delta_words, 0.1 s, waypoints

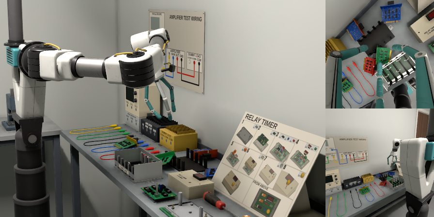R 12 445 2032, 31 94 12, -65 30 -70, 63, tips 0 -42 203, 38 22 205, -25 14 205. Base. Camera 676, 0 21 98, 100 0 0

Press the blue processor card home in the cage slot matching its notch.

R right 1 tipaway 0 close 27t500510496i493496497m524486493 B500500500
